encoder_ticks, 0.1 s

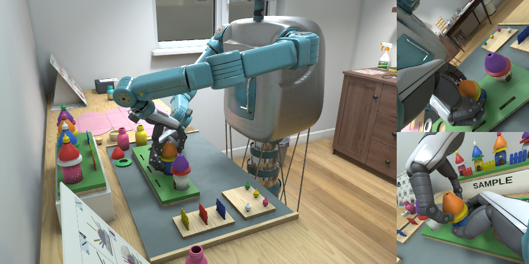R joints 50 7 -77 82 0 -29 117, 493 178 60, 0 87 -50, 100 0 1, 37, tips 16 20 124, 22 71 125, 4 73 125. L joints 93 15 -103 52 116 -109 -146, 490 180 111, -3 1 -100, 100 -6 -3, 46, tips 16 -14 125, 22 -75 125, 4 -74 125. Torso joints 297. Base. Camera 753 1012 520, -37 -85 -37, -92 40 -1
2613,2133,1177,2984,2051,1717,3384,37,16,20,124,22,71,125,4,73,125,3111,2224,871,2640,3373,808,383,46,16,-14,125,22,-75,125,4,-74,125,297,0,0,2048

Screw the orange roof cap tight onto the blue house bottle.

2612,2130,1175,2974,2051,1721,3384,22,17,52,113,20,52,119,4,63,122,3090,2303,918,2665,3458,902,631,58,16,-8,125,21,-83,125,4,-82,125,297,0,0,2048
